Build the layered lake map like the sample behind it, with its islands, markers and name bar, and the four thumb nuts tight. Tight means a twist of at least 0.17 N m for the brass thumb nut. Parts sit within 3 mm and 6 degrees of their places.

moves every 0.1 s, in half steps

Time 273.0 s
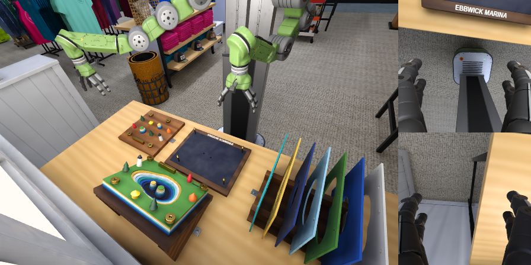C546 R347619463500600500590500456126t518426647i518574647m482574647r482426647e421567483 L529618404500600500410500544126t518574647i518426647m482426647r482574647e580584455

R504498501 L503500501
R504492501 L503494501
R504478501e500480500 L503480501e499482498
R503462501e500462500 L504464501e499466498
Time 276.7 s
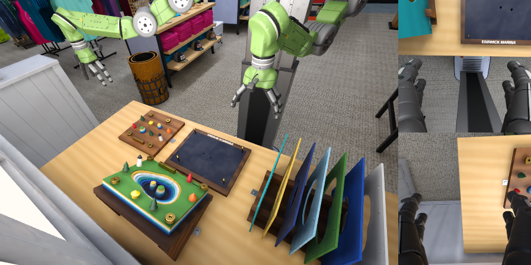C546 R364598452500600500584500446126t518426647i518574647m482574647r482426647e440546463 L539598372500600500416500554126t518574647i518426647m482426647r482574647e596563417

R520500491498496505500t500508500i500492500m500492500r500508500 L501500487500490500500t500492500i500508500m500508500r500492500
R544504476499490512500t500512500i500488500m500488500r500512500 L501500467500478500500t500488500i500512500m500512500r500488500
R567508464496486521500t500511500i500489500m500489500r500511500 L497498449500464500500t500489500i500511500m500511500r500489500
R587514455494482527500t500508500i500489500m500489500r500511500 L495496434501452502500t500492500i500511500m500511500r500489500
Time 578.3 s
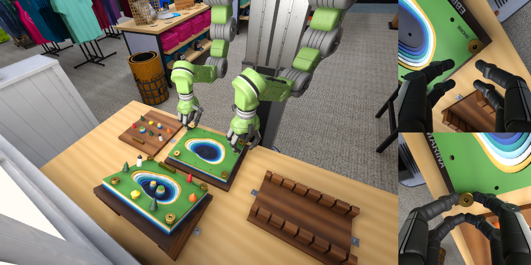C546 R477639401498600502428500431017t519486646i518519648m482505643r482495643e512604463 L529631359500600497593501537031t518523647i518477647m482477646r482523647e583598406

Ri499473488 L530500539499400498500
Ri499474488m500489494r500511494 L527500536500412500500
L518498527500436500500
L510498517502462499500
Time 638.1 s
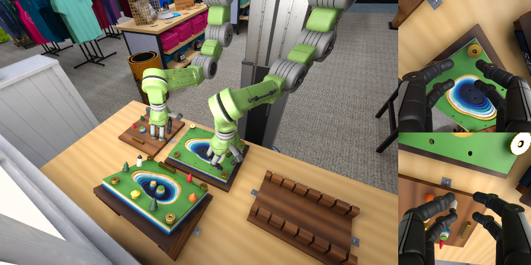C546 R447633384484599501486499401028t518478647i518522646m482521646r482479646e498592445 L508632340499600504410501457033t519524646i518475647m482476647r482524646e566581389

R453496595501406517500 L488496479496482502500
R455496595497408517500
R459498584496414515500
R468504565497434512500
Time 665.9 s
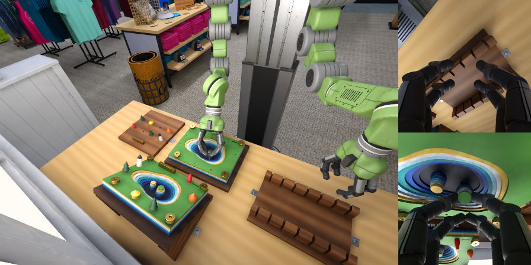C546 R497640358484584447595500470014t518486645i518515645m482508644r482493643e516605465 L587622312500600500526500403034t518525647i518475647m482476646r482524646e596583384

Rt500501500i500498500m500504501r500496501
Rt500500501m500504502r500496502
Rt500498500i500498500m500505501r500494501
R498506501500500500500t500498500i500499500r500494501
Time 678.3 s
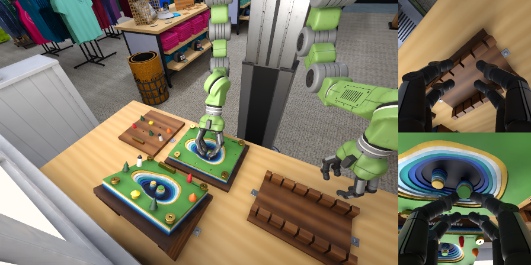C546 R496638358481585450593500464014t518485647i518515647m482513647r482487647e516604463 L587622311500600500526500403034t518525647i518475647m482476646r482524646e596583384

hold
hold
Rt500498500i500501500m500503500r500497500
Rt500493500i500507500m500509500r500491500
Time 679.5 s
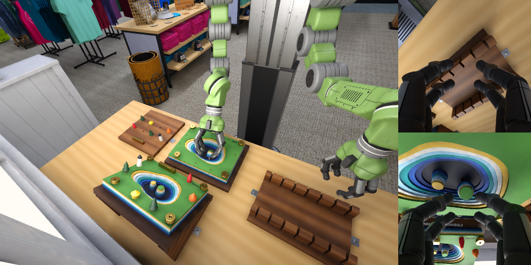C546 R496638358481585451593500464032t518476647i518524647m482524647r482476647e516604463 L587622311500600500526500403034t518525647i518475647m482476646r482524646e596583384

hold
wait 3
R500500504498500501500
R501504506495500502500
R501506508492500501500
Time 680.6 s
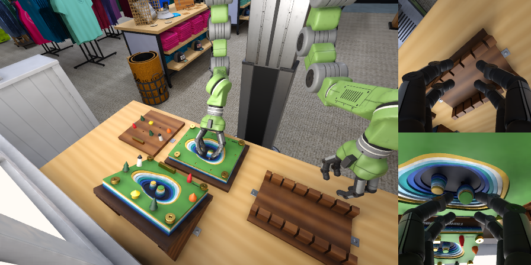C546 R496640359478581445593500463032t518476647i518524647m482524647r482476647e517605468 L587622311500600500526500403034t518525647i518475647m482476646r482524646e596583384

R499500503
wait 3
R501500502
R503500501t500504500i500497500m500497500r500504500
Rt500506500i500494500m500495500r500506500
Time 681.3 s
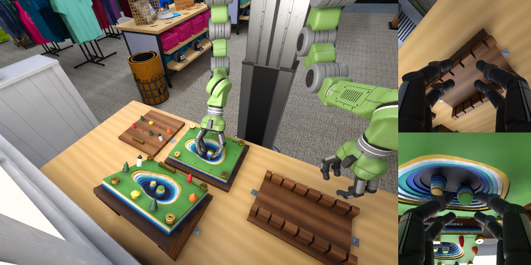C546 R496640358478581445593500464031t518477647i518524647m482523647r482477647e517605468 L587622311500600500526500403034t518525647i518475647m482476646r482524646e596583384

R503498501t500506500
Rt500506500i500494500m500495500r500506500
Rt500502500i500498500m500498500r500501500
Rt500514494i500480492m500482493r500519492
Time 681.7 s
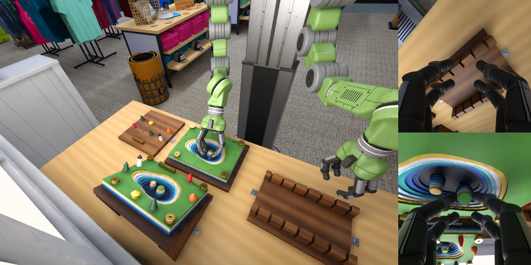C546 R497640358478581445593500463020t518483647i518519647m482518647r482483647e517605468 L587622311500600500526500403034t518525647i518475647m482476646r482524646e596583384

Rt500502499i500496499m500498500r500502499
Rt500509497i500487496m500490497r500511496
Rt500516493i500477489m500484492r500516492
Rt500521490i500471485m500477487r500523487
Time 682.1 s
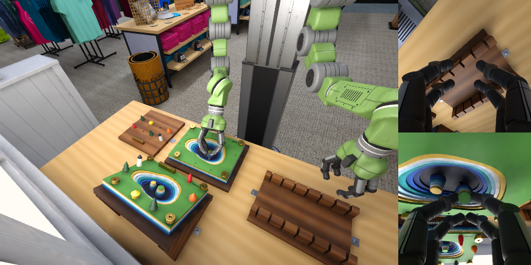C546 R497639359479581445593500463010t518487645i518513645m482507643r482495642e517605468 L587622312500600500526500403034t518525647i518475647m482476646r482524646e596583384

Rt500515493i500478490m500486493r500514493
Rt501512495i500485495m500493497r500506498
Rt501512496i500491498m500495498r500503499
R497506499t500508498i500494499m500499500r500500501
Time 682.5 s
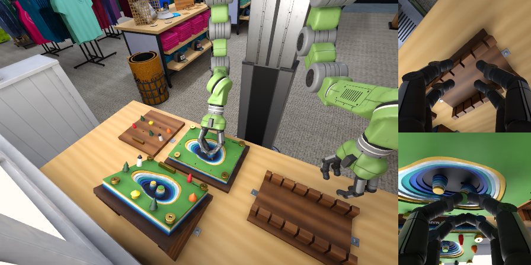C546 R497639359479581446593500464004t519491643i518511644m482506643r482496642e517605468 L587622312500600500526500403034t518525647i518475647m482476646r482524646e596583384

R497502497t500502501i500494498r500499501
R498492495t499499501i500497499m500501501r500497501
R499482494t499498502i500499499m500502501r500498501
R503486501t500496502i500503501m500504502r500495502
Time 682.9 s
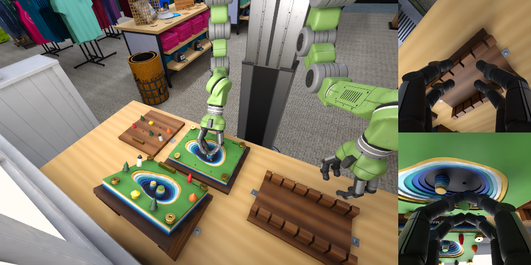C546 R496639358479581446593500464000t518491644i518507644m482507644r482494644e517605467 L587623311500600500526500403034t518525647i518475647m482476646r482524646e596583384

R502486504t500499501r500498501
Rr500498502
Rt500497500i500503501m500503501r500496501
Ri500503501m500503501
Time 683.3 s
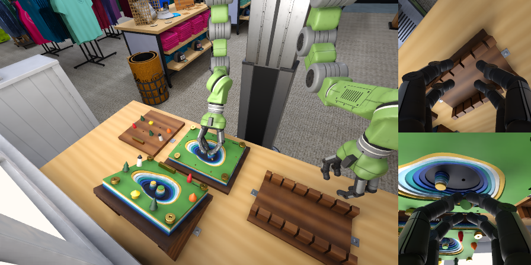C546 R497637358479581445593500464005t519490645i518510645m482510645r482490645e517605467 L587622311500600500526500403034t518525647i518475647m482476646r482524646e596583384

Rt500497501
Rt500497501i500504501m500504501r500496501
Ri500504502
hold
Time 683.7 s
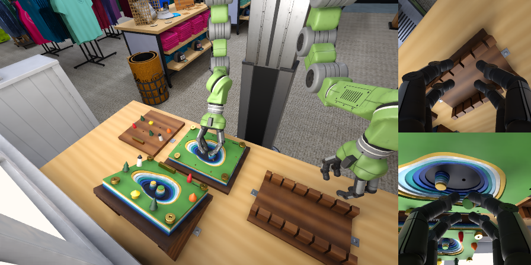C546 R497637358479581445593500464013t519485646i518514646m482514646r482486646e517605467 L587623311500600500526500403034t518525647i518475647m482476646r482524646e596583384

Ri500503501m500501500
hold
Ri500501500
hold
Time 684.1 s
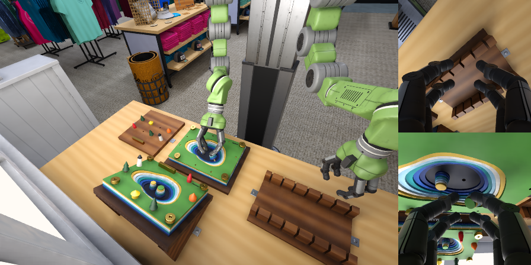C546 R497637358479581445593500464016t519485647i518517647m482515646r482485646e517605467 L587622311500600500526500403034t518525647i518475647m482476646r482524646e596583384

Ri500499499
R500498504
R499498507i500498499
R499498507
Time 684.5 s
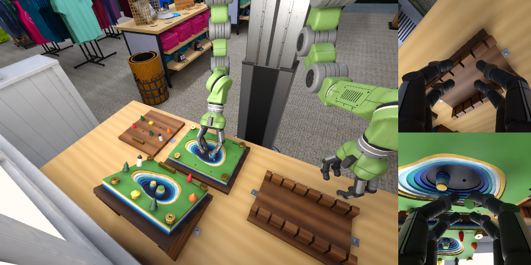C546 R496637359478581445593500464015t519485647i518516647m482515646r482485646e517605468 L587622311500600500526500403034t518525647i518475647m482476646r482524646e596583384

R499498507
R498498505i500499500
R498498505
hold
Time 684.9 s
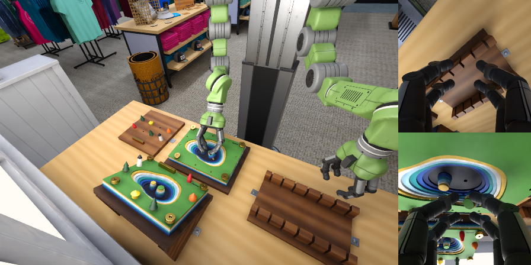C546 R496637359479581445593500463014t519485647i518515646m482515646r482485646e517605468 L587622311500600500526500403034t518525647i518475647m482476646r482524646e596583384

hold
R499498503501498502500t500498500i500502500m500502500r500498500
R499498503503494503500
R498498501509488509500i500502500
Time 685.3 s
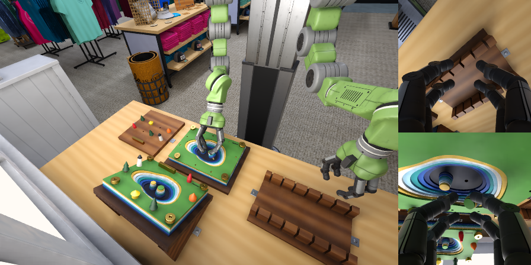C546 R496637360479582446594502466017t519483647i518516646m482516646r482484646e517605468 L587622311500600500526500403034t518525647i518475647m482476646r482524646e596583384

R500496500515480515500i500502500
R500494500521474522500
R500494500524470524500
R502494499526468524500
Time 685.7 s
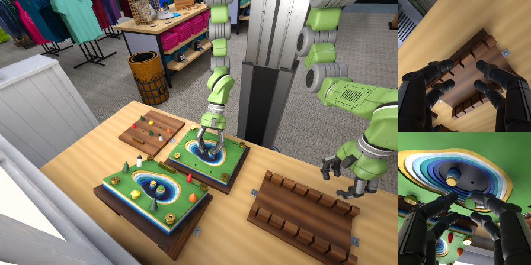C546 R496636359475586455597522488019t519483647i518518647m482517647r482483646e517603463 L587622311500600500526500403034t518525647i518475647m482476646r482524646e596583384

R502494499526468524500
R502496499524470524500
R503498501524468524500i500499500
R504498500524468524500
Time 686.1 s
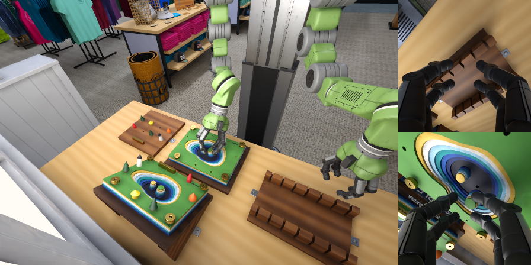C546 R496636359469588464591538516019t519483647i518518647m482517647r482483646e517601457 L587622311500600500526500403034t518525647i518475647m482476646r482524646e596583384

R504498500524470524500
R507498501524470524500i500499500
R505502502523472523500
R503500503519476518500
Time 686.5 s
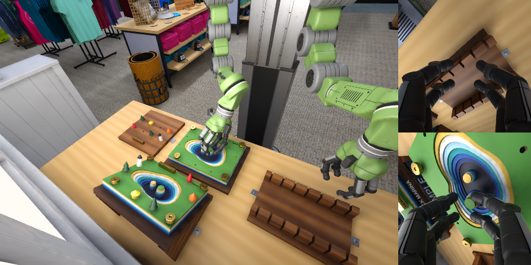C546 R497636359461588472577548541018t519483647i518517647m482517647r482483646e518598452 L587623311500600500526500403034t518525647i518475647m482476646r482524646e596583384

R502500504512484512500
R502500504505492506500
hold
R499498503500500500500
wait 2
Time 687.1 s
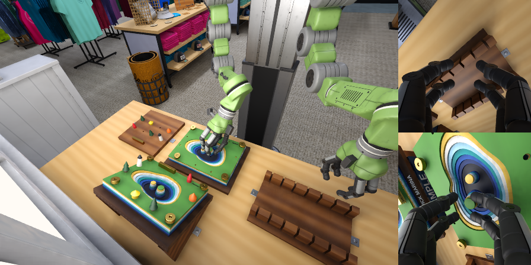C546 R497636359458587474573549548018t519483647i518517647m482517647r482483646e519598451 L587623311500600500526500403034t518525647i518475647m482476646r482524646e596583384

hold
R499500503
R499502503
R499504503497500499500
R499504503
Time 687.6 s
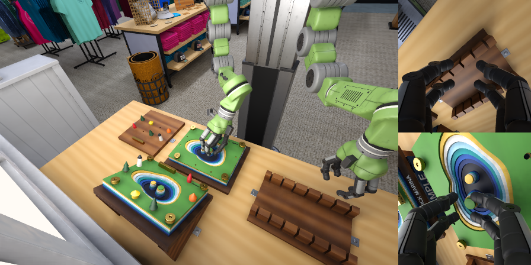C546 R497637359459587473573549547018t519483647i518517647m482517647r482483646e519598451 L587623311500600500526500403034t518525647i518475647m482476646r482524646e596583384

R499504503496500500500
R499504503
hold
hold
hold
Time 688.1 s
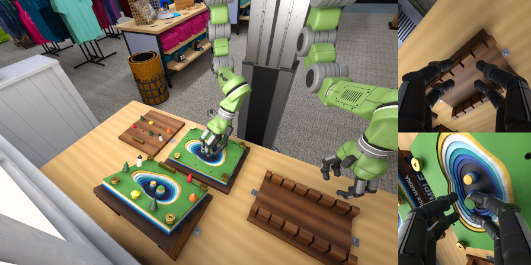C546 R497637359459586471573550546018t519483647i518517647m482517647r482483646e519599452 L587623311500600500526500403034t518525647i518475647m482476646r482524646e596583384

R499500503498500501500
hold
R501500502
R500500500498500501500
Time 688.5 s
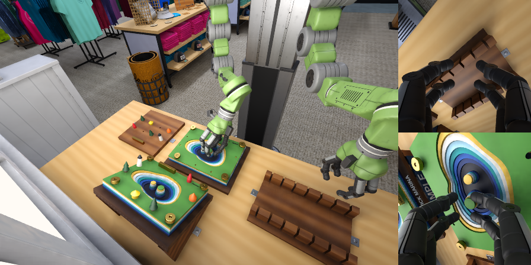C546 R497638359458586471573551546018t519483647i518517647m482517647r482483646e519599453 L587622311500600500526500403034t518525647i518475647m482476646r482524646e596583384

hold
R499502503
R500504504
R500504504
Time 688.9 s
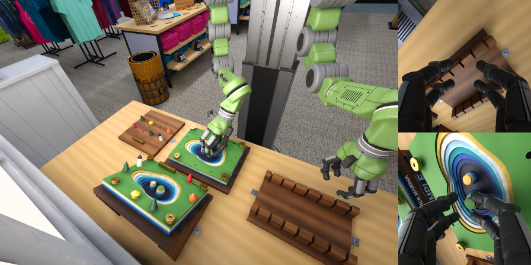C546 R497638359458586470573551546018t519483647i518517647m482517647r482483646e519599453 L587623311500600500526500403034t518525647i518475647m482476646r482524646e596583384

R499504503
hold
hold
hold
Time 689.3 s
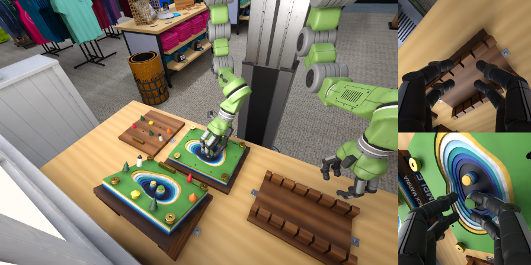C546 R497639359458586470573551546018t519483647i518517647m482517647r482483646e519599453 L587623311500600500526500403034t518525647i518475647m482476646r482524646e596583384

R501500502
hold
hold
hold
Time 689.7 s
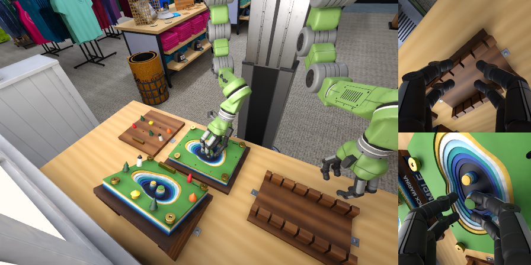C546 R497639359458586470573551546018t519483647i518517647m482517647r482483646e519599453 L587622311500600500526500403034t518525647i518475647m482476646r482524646e596583384

R499500503
R499502503
R499504503
R499506503
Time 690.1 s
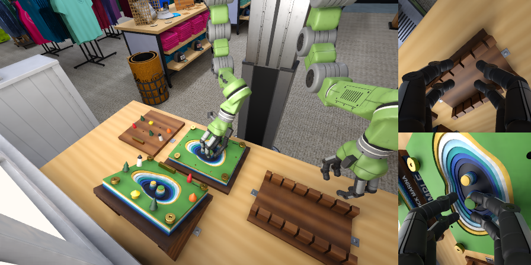C546 R497640359458586470573551546018t519483647i518517647m482517647r482483646e519599453 L587623311500600500526500403034t518525647i518475647m482476646r482524646e596583384

R499506503
hold
R499502503
hold
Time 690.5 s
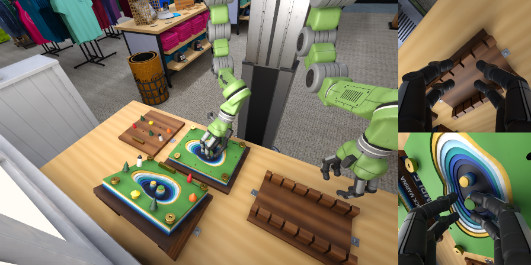C546 R497641359458586471573551546017t519483647i518516646m482517647r482483646e519600454 L587622311500600500526500403034t518525647i518475647m482476646r482524646e596583384

hold
Ri500501500
hold
hold
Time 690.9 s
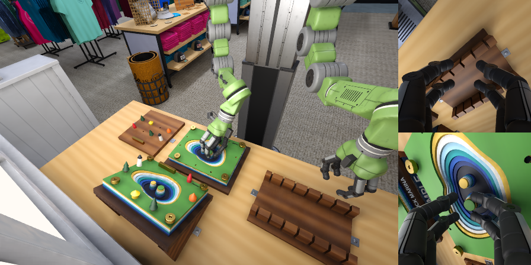C546 R497641359458586471573551546018t519483647i518517646m482517647r482483646e519600453 L587622312500600500526500403034t518525647i518475647m482476646r482524646e596583384

R501500497
hold
hold
hold
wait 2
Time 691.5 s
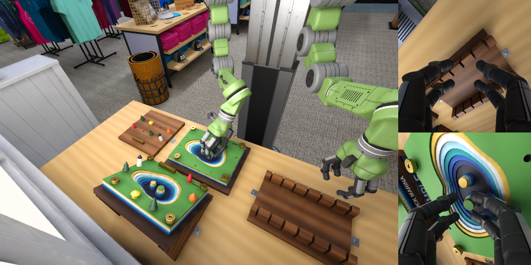C546 R497641359458586471573551546018t519483647i518517646m482517647r482483646e519600453 L587622311500600500526500403034t518525647i518475647m482476646r482524646e596583384

hold
R499500503
R502500504
R503500507
R503498507
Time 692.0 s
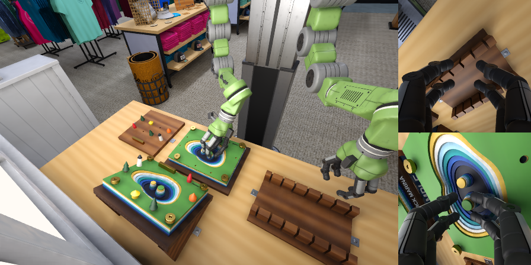C546 R498641359458586471573551546018t519483647i518517646m482517647r482483646e519600454 L587623311500600500526500403034t518525647i518475647m482476646r482524646e596583384

R503494507
R504490505
R502482504
R501474502
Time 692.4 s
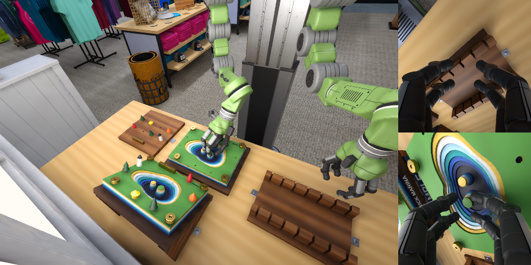C546 R498638360458586470573551546018t519483647i518517646m482517647r482483646e519600454 L587622311500600500526500403034t518525647i518475647m482476646r482524646e596583384

R499472503
R499476503
R499486503
hold
